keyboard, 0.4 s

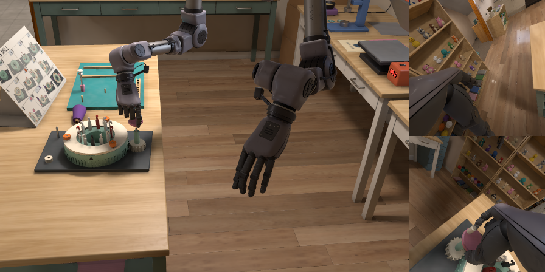R -223 812 1328, 0 100 0, 29 0 -96, 30, tips 15 14 125, 23 74 126, 5 45 63, -12 43 56, -28 40 51. L 132 620 793, 0 100 0, 62 0 78, 96, tips 15 12 123, 26 -105 124, 5 -106 125, -16 -106 122, -40 -102 103. Base. Camera 947, 2 55 84, 100 -3 0

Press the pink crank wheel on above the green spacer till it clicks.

R> f1 x15
